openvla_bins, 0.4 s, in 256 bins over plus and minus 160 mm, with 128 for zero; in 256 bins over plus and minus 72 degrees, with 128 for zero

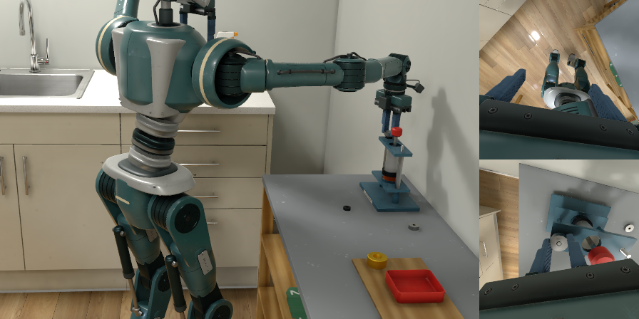R 463 -89 1976, -3 93 36, 51 32 -80, 27. L -132 -381 1985, -3 93 36, 72 27 -64, 110. Base. Camera 1626, 4 -93 -36

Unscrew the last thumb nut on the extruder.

128 128 128 128 114 123 4 128 128 128 128 128 128 255 128 128 128
